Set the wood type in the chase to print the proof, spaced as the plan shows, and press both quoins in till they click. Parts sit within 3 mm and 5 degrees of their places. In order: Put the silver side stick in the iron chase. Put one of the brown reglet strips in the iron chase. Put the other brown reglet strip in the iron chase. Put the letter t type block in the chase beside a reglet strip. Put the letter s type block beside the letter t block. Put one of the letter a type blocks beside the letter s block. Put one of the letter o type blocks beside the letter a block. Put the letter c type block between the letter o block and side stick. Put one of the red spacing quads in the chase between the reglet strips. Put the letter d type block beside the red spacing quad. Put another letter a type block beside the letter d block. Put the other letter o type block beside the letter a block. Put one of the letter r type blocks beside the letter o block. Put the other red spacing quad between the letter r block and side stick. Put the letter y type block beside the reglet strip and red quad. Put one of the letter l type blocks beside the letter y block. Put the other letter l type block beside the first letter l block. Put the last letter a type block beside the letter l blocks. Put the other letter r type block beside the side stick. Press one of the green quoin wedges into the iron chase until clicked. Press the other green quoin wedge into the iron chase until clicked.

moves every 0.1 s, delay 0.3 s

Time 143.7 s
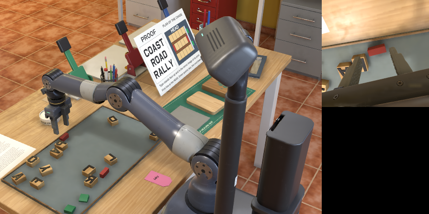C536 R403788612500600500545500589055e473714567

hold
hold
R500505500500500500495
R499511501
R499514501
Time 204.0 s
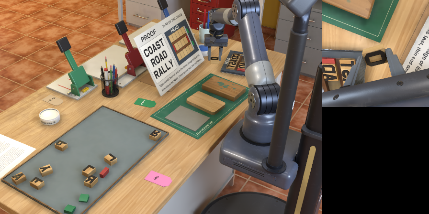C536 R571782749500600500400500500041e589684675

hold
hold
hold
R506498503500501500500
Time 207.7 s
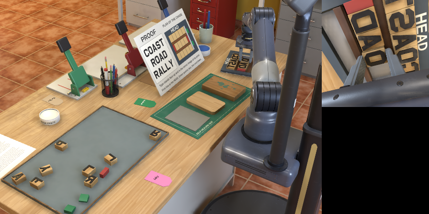C536 R612797768500600500406500534041e609702691

R499500499500500500510
R499500499500500500505
hold
hold
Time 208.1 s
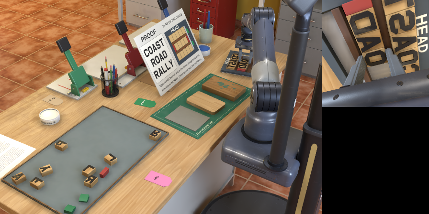C536 R612797768500600500406500534044e609702691

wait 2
R501493499
R500486498
R496480494500499500500
R491478487500497500500
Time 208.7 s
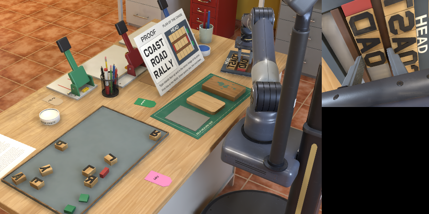C536 R612797768500600500406500534046e609702691

R482479475500494500500
R473484463500491500500
R466488455500488500500
R463491450500487500503
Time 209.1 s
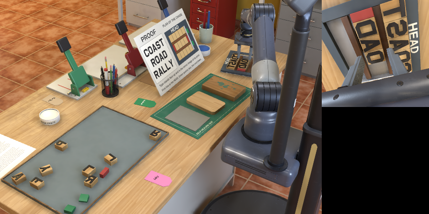C536 R608788763500600500404500529046e607693686

R463493449500488500500
R462493449500488500500
R462493449499488500500
R462494449499488500500
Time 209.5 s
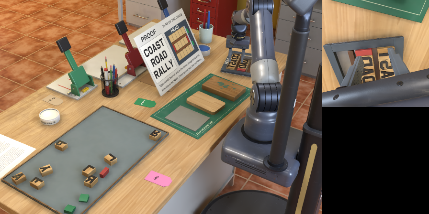C536 R590784739500600501400500509049e600678671

R463495450499488501500
R462496450500487501503
R463497450500487500500
R463498450499486500504
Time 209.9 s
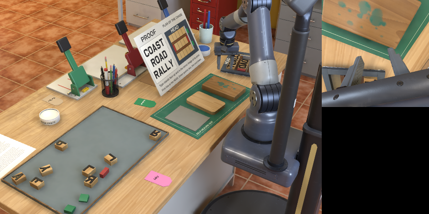C536 R576781720500600501400500493049e593668657

R463500451499486501500
R462501450499486501500
R462501451500487500500
R462501451500487500500
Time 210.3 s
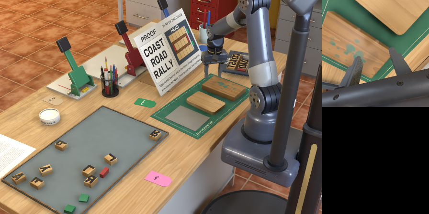C536 R560781698500600501404500472053e589663644

R462502451499487501500
R462502451499488501500
R462503450499488501500
R462504450499487500500
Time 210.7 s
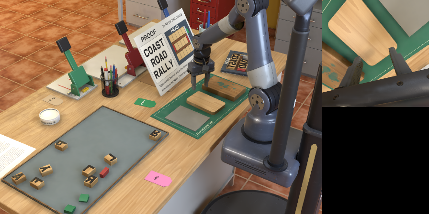C536 R543781676500600501412501453053e584661634

R462505451499487500500
R461505451499487501500
R461504451499487501500
R461505450500487500500
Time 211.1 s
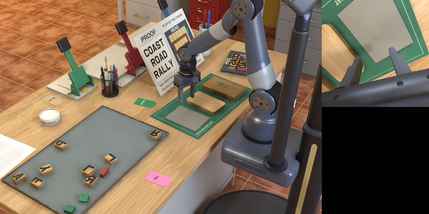C536 R527783654500600501422501437053e577661627

R461505451500487500500
R462505451499487501500
R466505457499489501500
R472505464499491500500
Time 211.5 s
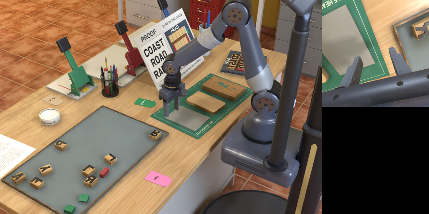C536 R511785632500600501436501423053e567664620

R480503476499494500500
R488501486499497501500
R495500494
hold
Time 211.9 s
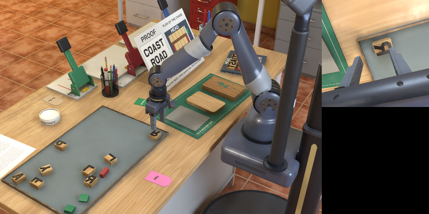C536 R498788615500600501448501415053e559668614

hold
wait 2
R501499501500499500500
hold
R501499501
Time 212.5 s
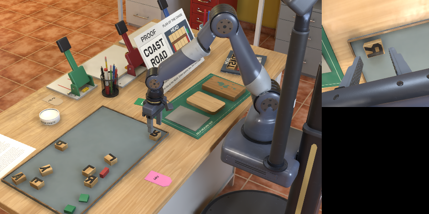C536 R497788614500600500449500414053e558669613

hold
R501500501
hold
R502502501500501500497
R502507501
R502512501500501500500
R502515501
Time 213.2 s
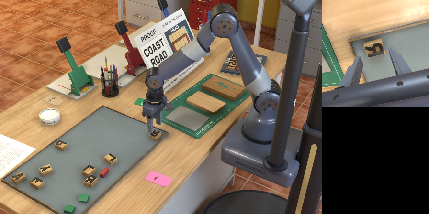C536 R497788615500600500449500414050e558669613

R502514501
R501510500
R500507500
R500505500
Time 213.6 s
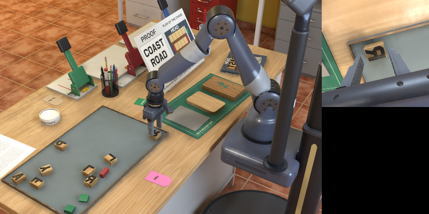C536 R498793615500600500448500415050e554671614

R501503501
hold
hold
R501499500500500500484
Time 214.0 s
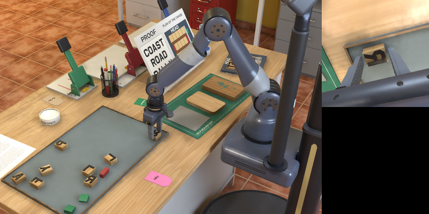C536 R498797615500600500448500415050e552672614

hold
hold
hold
hold
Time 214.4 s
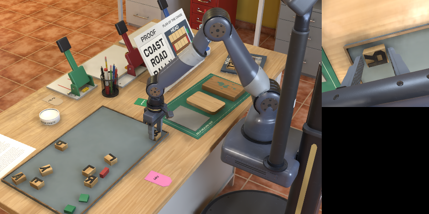C536 R498797615500600500448500415042e552672614

hold
R500493501
R501486501
R502480502
R504477504500501500500
R511479515500504500500
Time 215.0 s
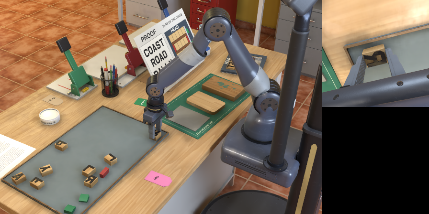C536 R498794615500600500448500415041e554671614

R521483527500507500500
R529488538500509500500
R534491546500511500500
R537492550500512500500
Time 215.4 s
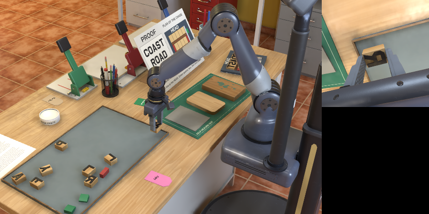C536 R501786620500600500444500417041e563666616

R538493551500512500500
R539494551501512499500
R539494552501512499500
R538494552501512499500
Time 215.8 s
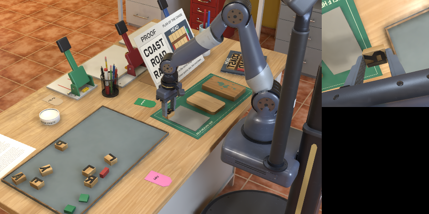C536 R517782642499600499430499429041e574662623

R538495551501512499500
R538496551501512500500
R537498551500512500500
R537499552500513499500
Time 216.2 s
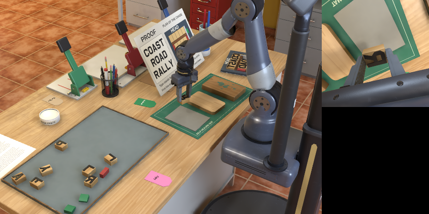C536 R532780662500600500419500441041e582660629

R538500552501513499500
R539501552501514499500
R538501552501514500500
R537502552501515500500
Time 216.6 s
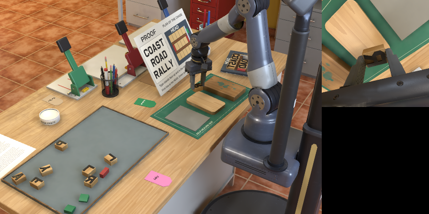C536 R548779684500600499409499458041e587661638

R538503552500515499500
R537504552500514499500
R537504552501513499500
R538504552501513500500
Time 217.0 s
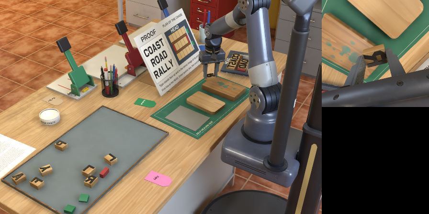C536 R564779707499600500402499479041e590665650

R538505552501512500500
R537505551500510499500
R537505551500510499500
R537506550501510500500
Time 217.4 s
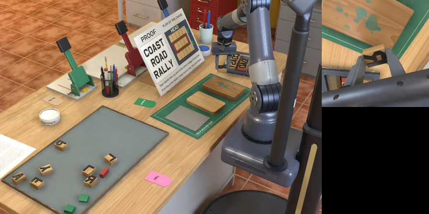C536 R581781729499600500400499499041e596673665

R538506551501509500500
R537506551501510500500
R535507549501511500500
R532506543501511500500
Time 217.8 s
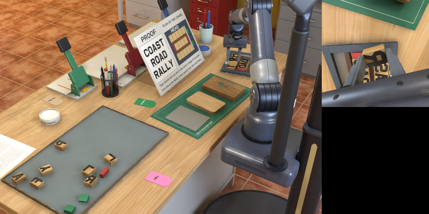C536 R599784755500600500401500515041e603686680

R527505536500509499500
R517503524500506499500
R511502515501504500500
R505499507
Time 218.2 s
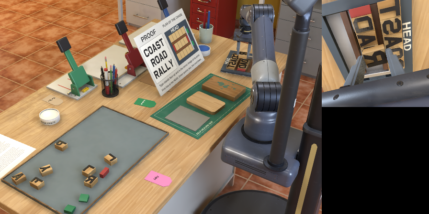C536 R612787772500600500404500529041e609704693

hold
hold
hold
hold
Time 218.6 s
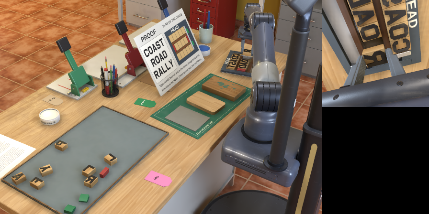C536 R616788778500600500406500534041e611710695

hold
R499499498
hold
R499499498
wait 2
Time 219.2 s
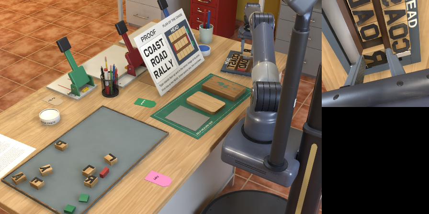C536 R616788778500600500406500534041e611709695

R500502497
R501504495
R501506496
R501507497499500500500
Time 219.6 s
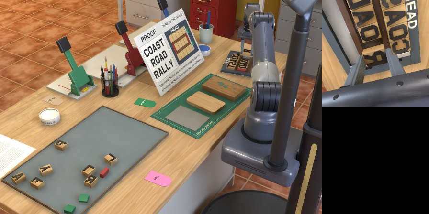C536 R615788778500600500406500534041e611709695

R500508498
R500508499
R500509499
R500510499
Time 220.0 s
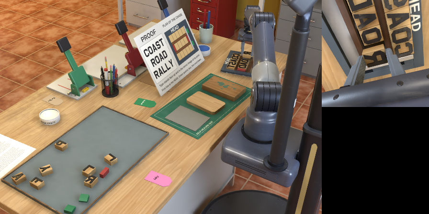C536 R616791776500600499406500534041e611709695

R498509499
R497507499
R497504498
R498502498
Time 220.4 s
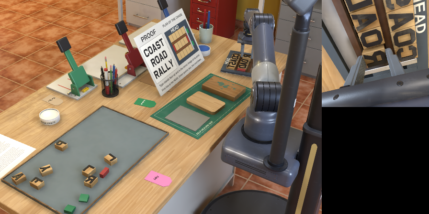C536 R616796776500600499406500534041e611711696

hold
hold
R499499499500500500510
R499500499500500500505
